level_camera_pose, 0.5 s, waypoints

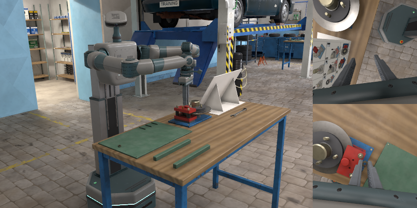R 167 480 1760, -1 100 0, -42 0 -91, 16. L 213 431 2142, 0 100 0, -95 0 31, 60. Base. Camera 621, -1 27 96, 100 3 0
R542620690499600500458500409016 L553608785500600500405500531060 B500500500

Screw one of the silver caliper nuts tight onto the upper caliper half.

R546624693500600500464500407009
